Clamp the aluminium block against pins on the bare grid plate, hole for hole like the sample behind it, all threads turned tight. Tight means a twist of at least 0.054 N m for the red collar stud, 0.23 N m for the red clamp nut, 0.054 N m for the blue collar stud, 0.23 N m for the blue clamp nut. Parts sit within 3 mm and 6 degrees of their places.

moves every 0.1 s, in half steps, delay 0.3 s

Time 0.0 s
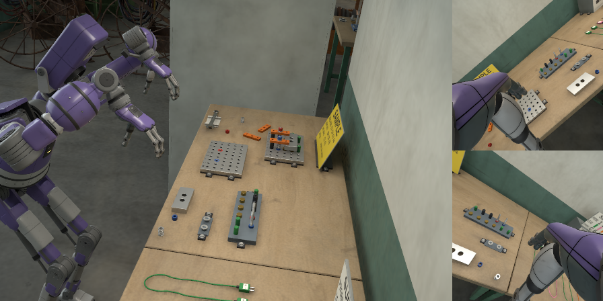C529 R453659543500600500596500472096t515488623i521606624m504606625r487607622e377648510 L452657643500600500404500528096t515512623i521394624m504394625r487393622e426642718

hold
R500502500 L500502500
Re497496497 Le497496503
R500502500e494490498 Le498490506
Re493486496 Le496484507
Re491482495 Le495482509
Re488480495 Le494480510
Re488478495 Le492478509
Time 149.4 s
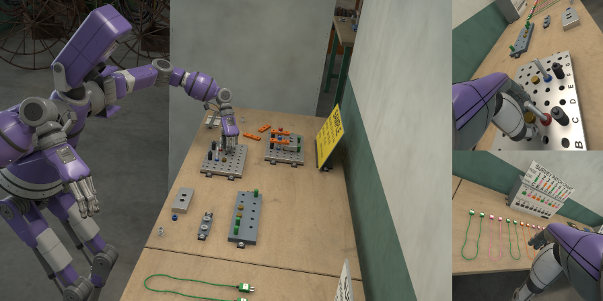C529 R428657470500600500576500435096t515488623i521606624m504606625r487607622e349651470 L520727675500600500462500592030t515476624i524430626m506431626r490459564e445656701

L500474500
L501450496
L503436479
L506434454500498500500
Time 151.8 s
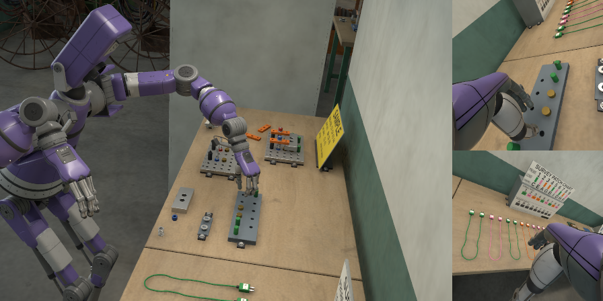C529 R428657470500600500576500435096t515488623i521606624m504606625r487607622e349651470 L535716577499600500440499580030t515476624i523431626m506431626r490460566e476645653

L500500503500500500500
L501500501
hold
L499502499
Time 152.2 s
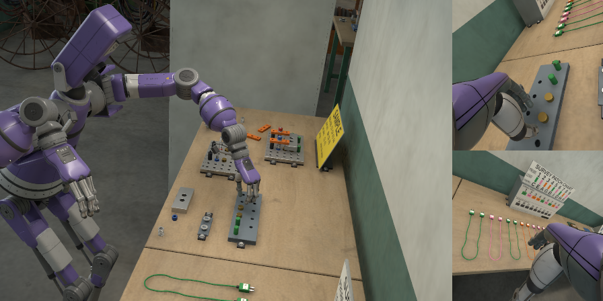C529 R428657470500600500576500435096t515488623i521606624m504606625r487607622e349651470 L536720574500600500440500580030t515476624i523431626m506431626r490460566e477646648

L493510493
L488520487
L488528487
L491528492
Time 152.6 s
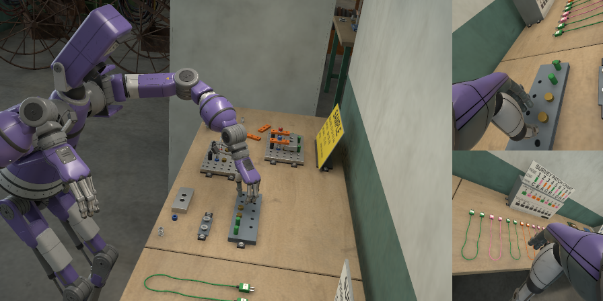C529 R428657470500600500576500435096t515488623i521606624m504606625r487607622e348651470 L535721574500600500440500580030t515476624i523431626m506431626r490460566e477647647

L496526496
L499518499
hold
L500502500
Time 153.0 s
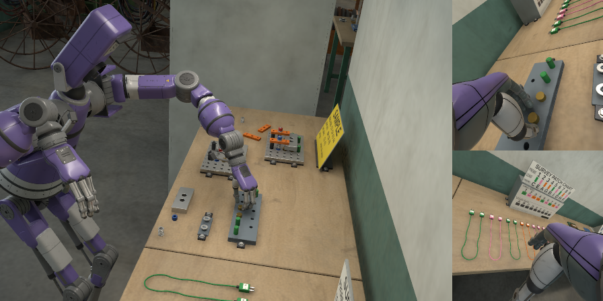C529 R428657470500600500576500435096t515488623i521606624m504606625r487607622e348651470 L533727572500600500440500580030t515476624i523431626m506431626r490460566e478649645

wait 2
Lt500495500i500507500m500506500
hold
Lt500495500i500507500m500506500
Lt500496500i500507500m500506500
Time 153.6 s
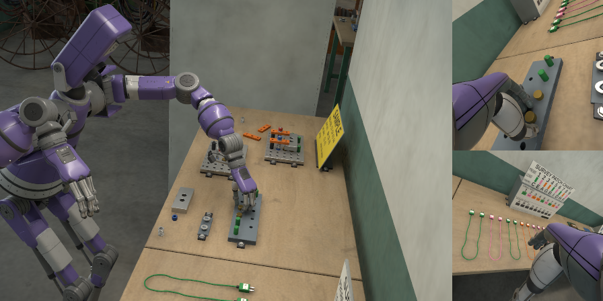C529 R428657470500600500576500435096t515488623i521606624m504606625r487607622e348651470 L533728572500600500440500580028t515475624i523432626m506432626r490460566e478650645

Lt500496500i500507500m500506500
Lt500496500i500507499m500506500
Lt500496499i500504499m500502499
Lt501489497i499505498m500504498r500500499
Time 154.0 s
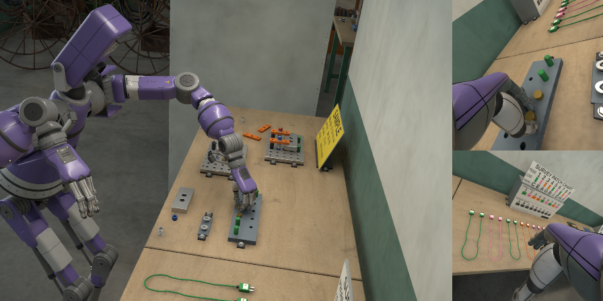C529 R428657470500600500576500435096t515488623i521606624m504606625r487607622e348651470 L533728572500600500440500580016t515470625i524440626m506439626r490460566e478650645

Lt502483494i498508497m499507496r500500497
Lt502482494i498509496m499508496
L500488500t502482494i498511496m499509496r500500497
L499466501r500500497
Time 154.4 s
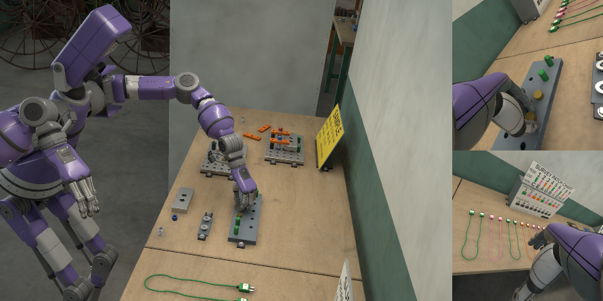C529 R428657470500600500576500435096t515488623i521606624m504606625r487607622e348651470 L533728572500600500440500580013t515469625i524442626m507441626r490460565e478650645

L499456523500502500500e495474527
L495466560500506500500r500500497e488480559
L491478588500508500500e479488583
L489490597499510501500r500499497e474504589
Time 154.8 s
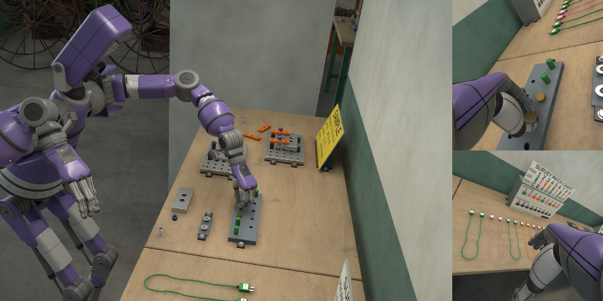C529 R428657470500600500576500435096t515488623i521606624m504606625r487607622e349651470 L533723572500600500440500580011t515468624i524443626m506441625r490460561e477648646

L489496600499510501500e470514588
L489498603500510500500e467516583
L489496603500510500500r500499499e462510576
L488498601501508501500
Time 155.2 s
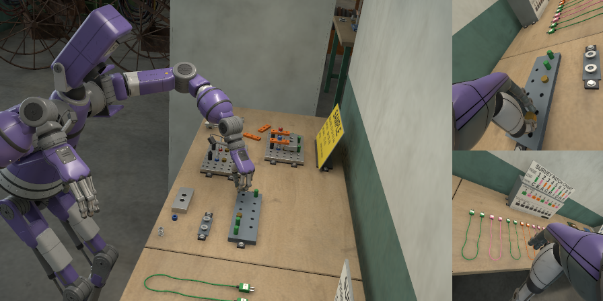C529 R428657470500600500576500435096t515488623i521606624m504606625r487607622e349651470 L531719594500600500446500584011t515468624i524443626m506441625r490459557e472647667

L490496601501508501500
L490498601501510501500
L490498598500510500500
L489498603500510500500
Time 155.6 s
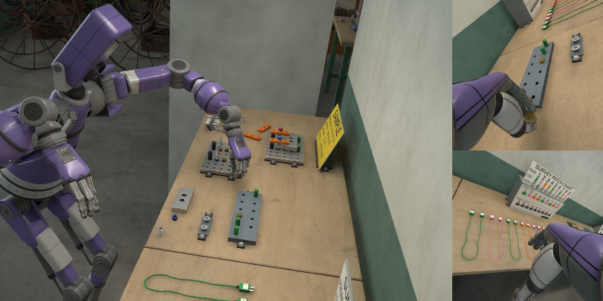C529 R428657470500600500576500435096t515488623i521606624m504606625r487607622e348651470 L529718617500600500452500588011t515468624i524443626m506441625r490458556e463649683

L490496601501510501500
L490496601501510501500e472502529
L492508578500508500500
L496524547500504500500
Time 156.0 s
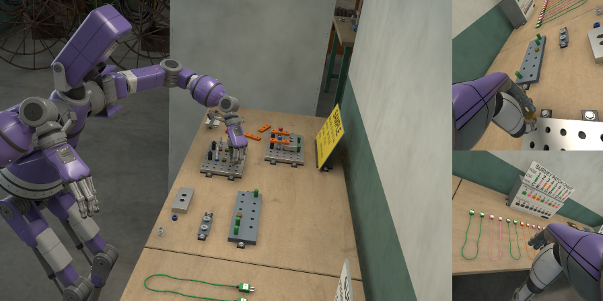C529 R428657470500600500576500435096t515488623i521606624m504606625r487607622e348651470 L527718637501600500458500591011t515468624i524443626m506441625r490458556e456652691

L498528520
L500514506
L500504500
hold
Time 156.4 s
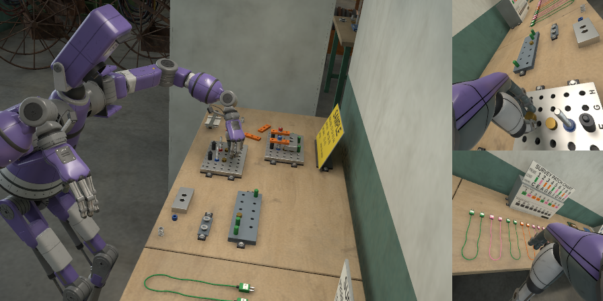C529 R428657470500600500576500435096t515488623i521606624m504606625r487607622e348651470 L525721651500600500462500593011t515468624i524443626m506441625r490458556e451654696

hold
L501506499
L500512497
L499514499
L499514499t504482494i497511496r500499499
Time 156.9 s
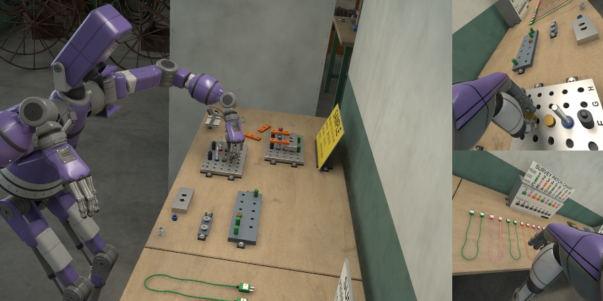C529 R428657470500600500576500435096t515488623i521606624m504606625r487607622e348651470 L525722652500600500462500593011t515468624i524443626m506441625r490458556e451655696

L500516500
L500516500
L500510500
hold
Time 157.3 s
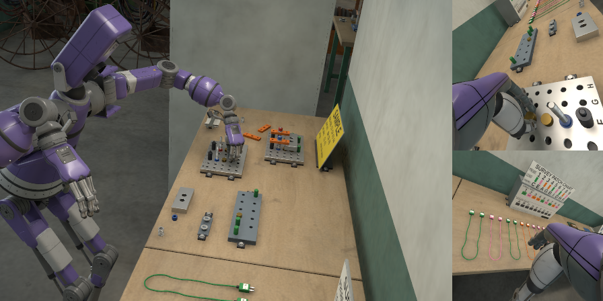C529 R428657470500600500576500435096t515488623i521606624m504606625r487607622e348651470 L525726651500600500462500593011t515468624i524443626m506441625r490457556e452656695

hold
Lt501491497i499506498m500504498
Lt500501500i500501500m500501500
Li500499500m500499500
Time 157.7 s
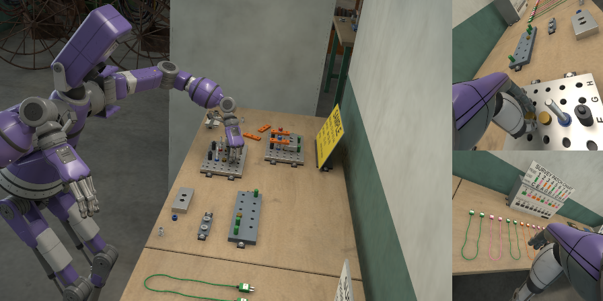C529 R428657470500600500576500435096t515488623i521606624m504606625r487607622e348651470 L525727651500600500462500593011t515468624i524443626m506442625r490457555e452656695

Lt500501500i500498500m500498500
Lt500501500i500497500m500497500
Lt500502500i500497500m500497500
Lt500507500i499489500m500491500r500502504
Lt500506500i499491500r500501505
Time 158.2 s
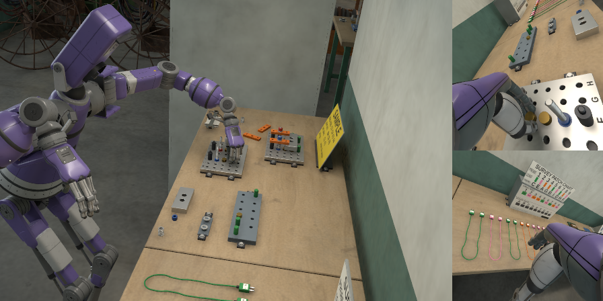C529 R428657470500600500576500435096t515488623i521606624m504606625r487607622e348651470 L525727651500600500462500593016t515471624i524440626m506439626r490457555e452656695

Lt500503500i500494499r500501506
Lr500501506
Lt500499500r500501505
hold
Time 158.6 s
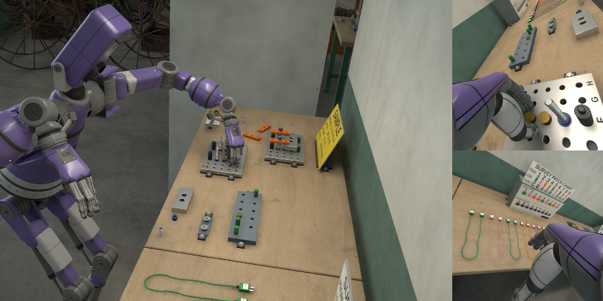C529 R428657470500600500576500435096t515488623i521606624m504606625r487607622e348651470 L525727651500600500462500593031t515477624i523431626m506431626r490458560e452656695

hold
hold
L500486497
L502464491
L504456466500496500500r500501501
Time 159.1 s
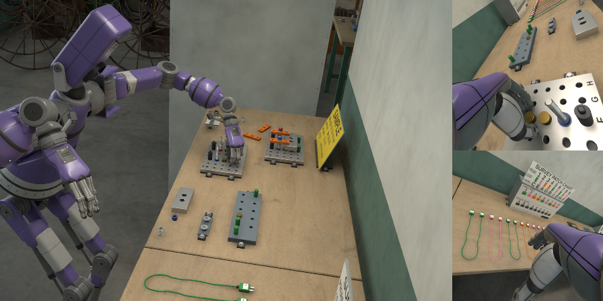C529 R428657470500600500576500435096t515488623i521606624m504606625r487607622e348651470 L525727651500600500462500592030t515476624i524431625m506430626r490459565e452656695

L507466429500488500500e513480488
L510480404500482500500e528476474
L511488395500482500500
L511494392500482500500
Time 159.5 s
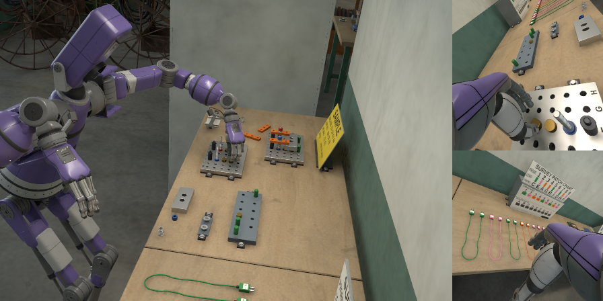C529 R428657470500600500576500435096t515488623i521606624m504606625r487607622e349651470 L525720646500600500460500591030t515476624i524431625m506430626r490460566e453653694

L511496392500480500500
L511496392499480501500e546476439
L511494392497482500500e544472432
L509494393499482499500e542472425
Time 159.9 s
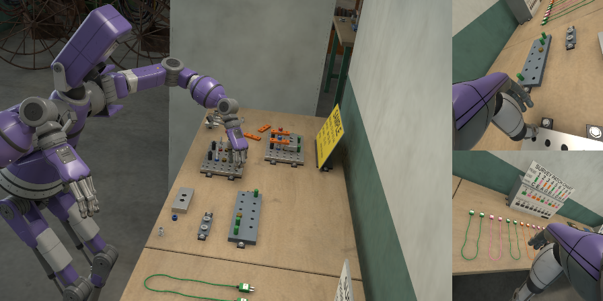C529 R428657470500600500576500435096t515488623i521606624m504606625r487607622e349651470 L528718626500600501449499586030t515476624i524431625m506430626r490460566e459650688

L511494392499480499500
L511498395500480500500e535490416
L512494393500482500500e530498415
L511496395500482500500e524496409
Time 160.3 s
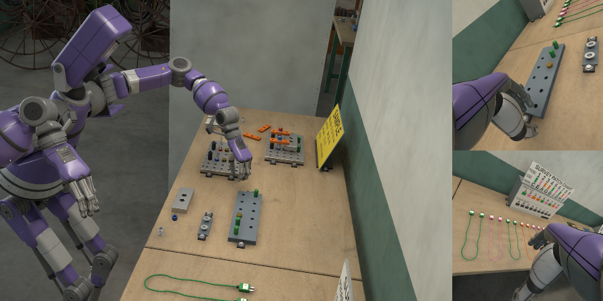C529 R428657470500600500576500435096t515488623i521606624m504606625r487607622e349651470 L530717601500600500437500578030t515476624i524431625m506430626r490460566e469644673

L509498390500480500500e521496398
L509502409499484499500e513502413
L505526443500490500500e508518440
L505524470499494499500e504514466
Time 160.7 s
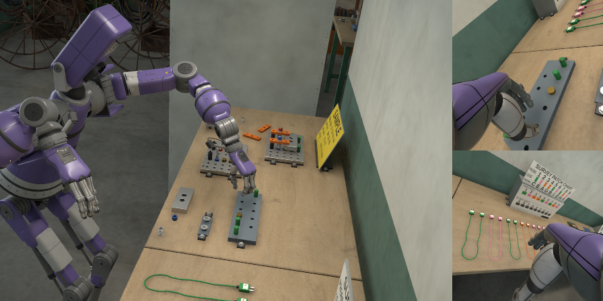C529 R428657470500600500576500435096t515488623i521606624m504606625r487607622e349651470 L533715575499600500426499567030t515476624i524431625m506430626r490460566e477642647

L501518493
hold
L500498500
hold
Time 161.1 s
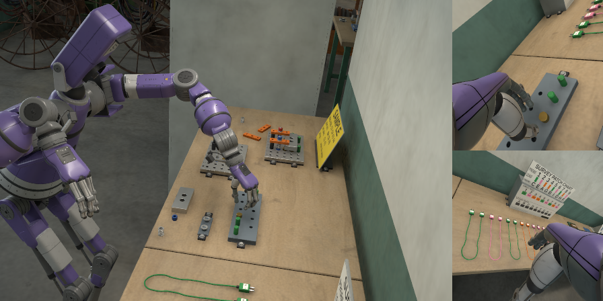C529 R428657470500600500576500435096t515488623i521606624m504606625r487607622e349651470 L533719564499600500421499561030t515476624i524431625m506430626r490460566e478645638

L497506495
L492516488
L492526485
L492530488
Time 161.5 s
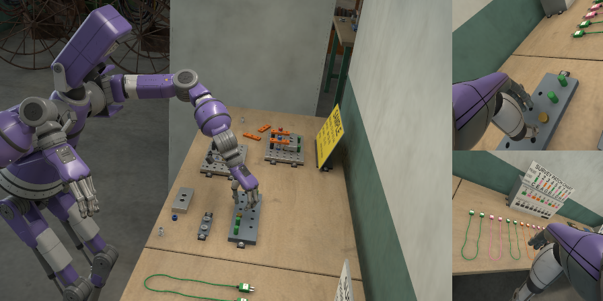C529 R428657470500600500576500435096t515488623i521606624m504606625r487607622e349651470 L534720563500600500421500561030t515476624i524431625m506430626r490460566e478645638

L495528493
L498522496
L500514500
hold
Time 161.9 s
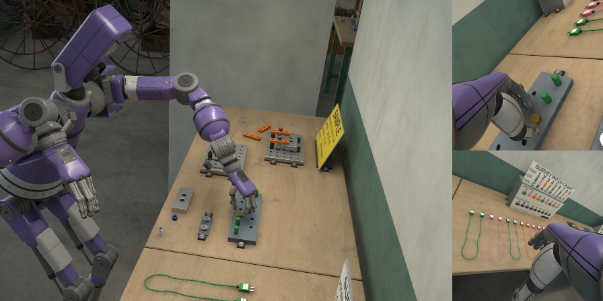C529 R428657470500600500576500435096t515488623i521606624m504606625r487607622e349651470 L532724561500600500421500561030t515476624i524431625m506430626r490460566e478647636

hold
L500500500
hold
Lt500495500i500504500m501505500
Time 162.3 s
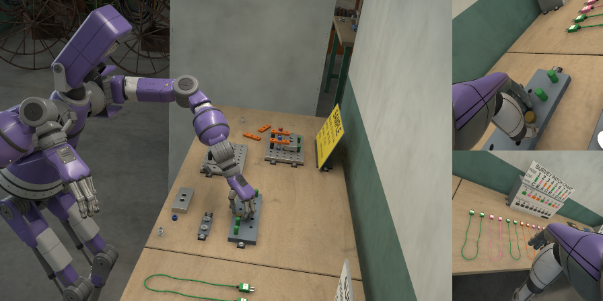C529 R428657470500600500576500435096t515488623i521606624m504606625r487607622e349651470 L532728560500600500421500561030t515476624i524431625m506430626r490460566e478649635

hold
Lt500495500i500504500m500506500
Lt500496500i500504500m500506500
Lt500496500i500504500m500506500
Lt500496500i500504500m500506500
Lt500501500i500505500m500501499
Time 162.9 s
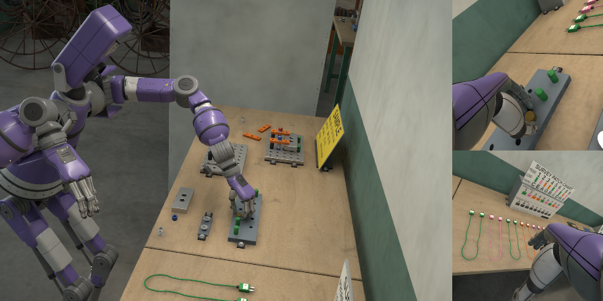C529 R428657470500600500576500435096t515488623i521606624m504606625r487607622e349651470 L532728560500600500421500561020t515471624i524435625m506436626r490460566e478649635

Lt500501500i500505500
Li500505500
Lt500493498i499501499m500504499
Lt501487496i499502498m500506498r500500497
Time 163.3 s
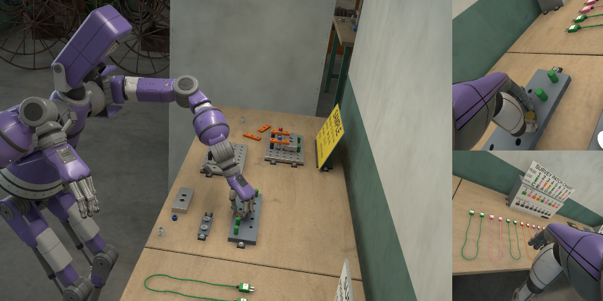C529 R428657470500600500576500435096t515488623i521606624m504606625r487607622e349651470 L532728560500600500421500561015t515470625i524440625m507439626r490460566e478649635

Lt501485496i499503498m499507498
L500488500i499505498r500500497
L500466500t501488497r500500497
L500456521500502500500m500508497r500500497e496466526
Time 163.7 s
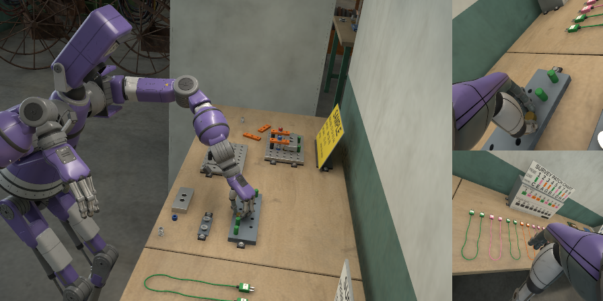C529 R428657470500600500576500435096t515488623i521606624m504606625r487607622e349651470 L532728560500600500421500561013t515469624i524441625m507440625r490460566e478649635

L498464560500508500500t500489497r500500497
L498480589500512500500
L497492599500512500500t500487496i499506498m500508496r500499497
L496496601500514500500t500485495m500509496e481496588
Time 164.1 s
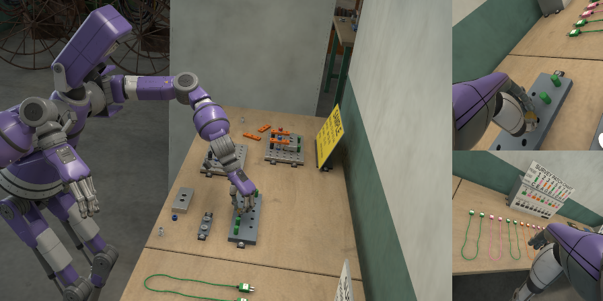C529 R428657470500600500576500435096t515488623i521606624m504606625r487607622e349651470 L532722562500600500421500562012t516467624i524441625m506440626r490460561e478645637

L495498599500514500500t500487496m500508496r500499498
L496498601501514501500i499505499r500499498
L496498601500514503500t499489497i499504499
L498500602500514500500r500499499
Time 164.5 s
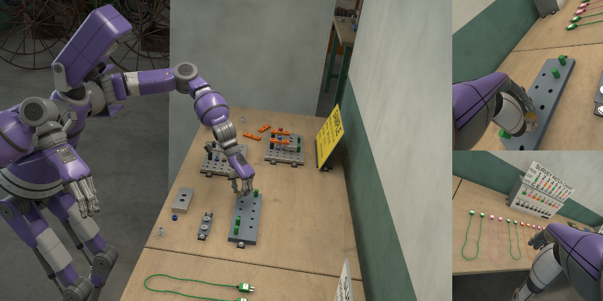C529 R428657470500600500576500435096t515488623i521606624m504606625r487607622e349651470 L531719583500600500428500569012t516468624i524441625m506440626r490459558e475643657

L498498602500514500500r500498499e460514569
L496498601501514501500
L497498599501514501500
L498500602500514500500
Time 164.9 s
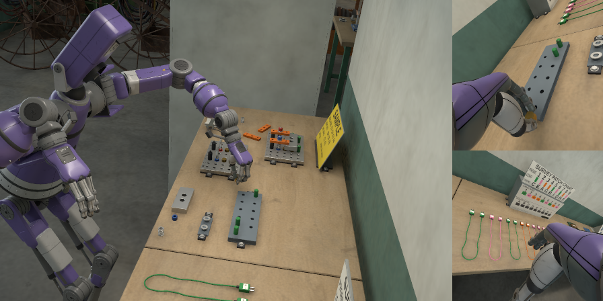C529 R428657470500600500576500435096t515488623i521606624m504606625r487607622e349651470 L530719605500600500435501576012t515468624i524441625m507440625r490458556e467647676

L497498599500514500500
L496498604501514501500
L496498601500514500500t500487496
L497498599500512500500t500488497
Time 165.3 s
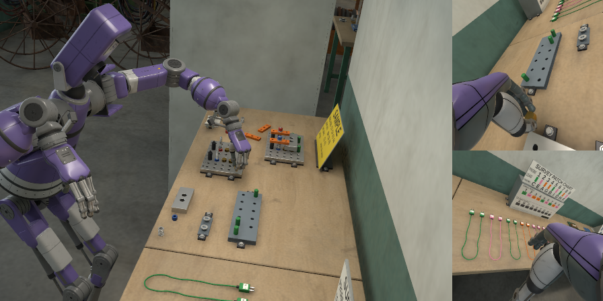C529 R428657470500600500576500435096t515488623i521606624m504606625r487607622e348651470 L530718627500600500444500583012t515468624i524442625m507440625r490456555e459651688

L498498602503514500500e484500515
L498498602503514500500
L497498599500514500500t500487496
L496508580500510500500t500488496
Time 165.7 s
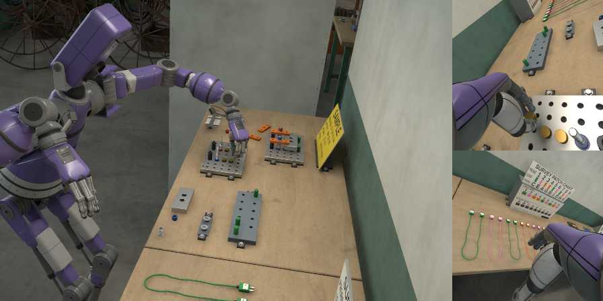C529 R428657470500600500576500435096t515488623i521606624m504606625r487607622e348651470 L529718653500600500453500588012t515468624i524442625m507440625r490456555e451654696

L497526548500506500500t500487496
L500528521t500488497
L500514506
L500502500503500500500
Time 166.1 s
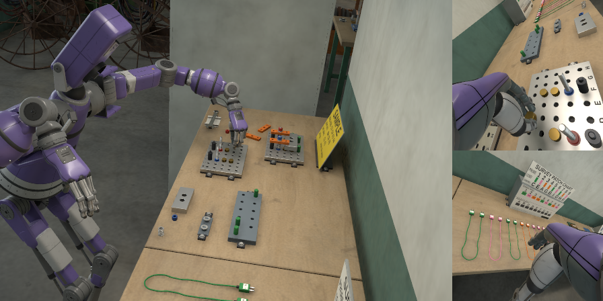C529 R428657470500600500576500435096t515488623i521606624m504606625r487607622e349651470 L528719672500600499461501592012t515468624i524442625m507440625r490456555e451656696

hold
hold
L503506500
L503514500
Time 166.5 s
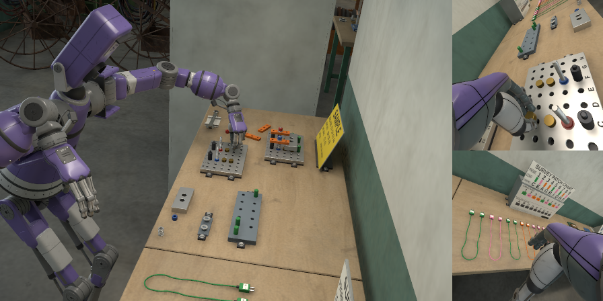C529 R428657470500600500576500435096t515488623i521606624m504606625r487607622e349651470 L528722674500600500462500592012t515468625i524442625m507440625r490456555e451657696

L500516500
L500514500
L500514500
L500514500
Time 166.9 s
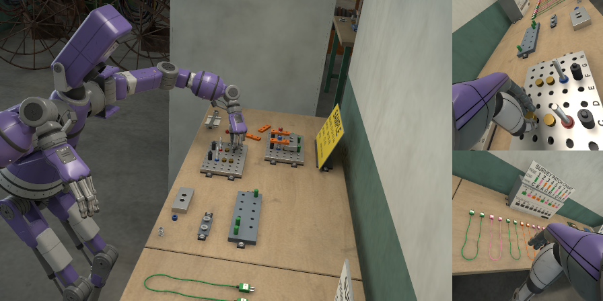C529 R428657470500600500576500435096t515488623i521606624m504606625r487607622e349651470 L528723674500600500462500592012t515468625i524442625m507440625r490456555e452657695

L500510500
hold
hold
Lt500491497i499502499m499506497
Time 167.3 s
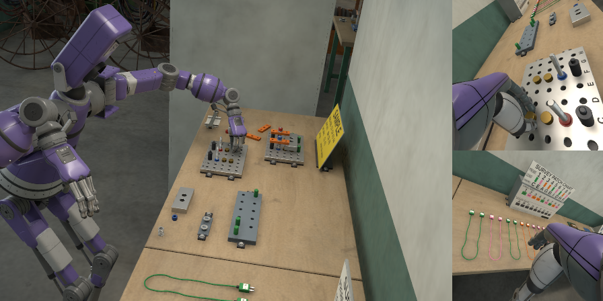C529 R428657470500600500576500435096t515488623i521606624m504606625r487607622e349651470 L528727674500600500462500592012t515468625i524442625m507440625r490456555e452659695

Lt500497499i500501500m500502499
Lt500501500i500499500m500499500
Lt500501500i500499500
Lt500502500i500498500m500498500
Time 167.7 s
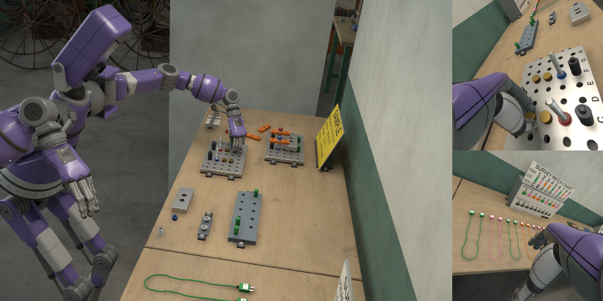C529 R428657470500600500576500435096t515488623i521606624m504606625r487607622e349651470 L528727674500600500462500592012t515468625i524441625m506441625r490456555e452659695

Lt500502500i500497500m500498500
Lt500505500i500494500m500494500r500501502
Lt500505500i500493500m500493500r500501505
Lr500501505
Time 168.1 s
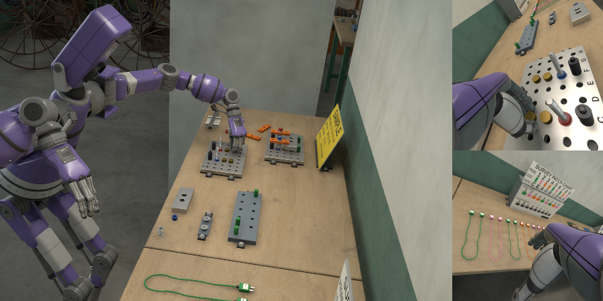C529 R428657470500600500576500435096t515488623i521606624m504606625r487607622e349651470 L528727674500600500462500592016t515470625i524440625m506439625r490456555e452659695

Lr500501505
Lr500501505
Lr500501504
Lt500499500r500501503
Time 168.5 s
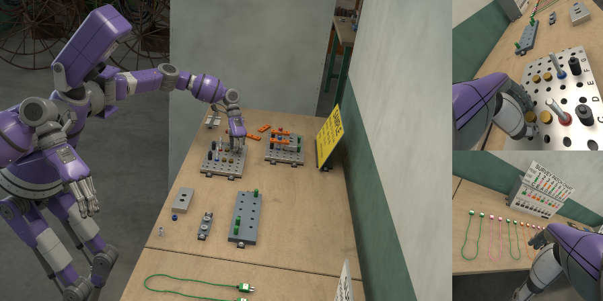C529 R428657470500600500576500435096t515488623i521606624m504606625r487607622e349651470 L528727674500600500462500592029t515476625i524432625m506431625r490458560e452659695

Lr500501502
L500496500
L501478496
L503460487
